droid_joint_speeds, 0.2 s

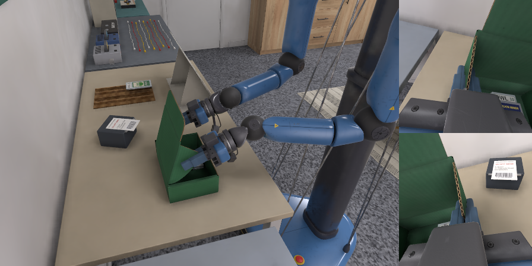R joints -21 -8 96 -49 -31 55, 571 -117 939, 93 -5 -36, -6 -100 -2, 7. L joints -23 -7 96 -50 -32 55, 573 99 943, 93 3 -35, 4 -100 1, 7. Torso joints 765. Base. Camera 688 701 1492, -21 -78 -58, -96 26 -1

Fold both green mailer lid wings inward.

[-0.10, -0.09, -0.36, -1.78, 0.31, 1.83, 1.00, -0.11, -0.09, -0.38, -1.85, 0.31, 1.87, 1.00, 0.000, 0.000, 0.000, 0.00]
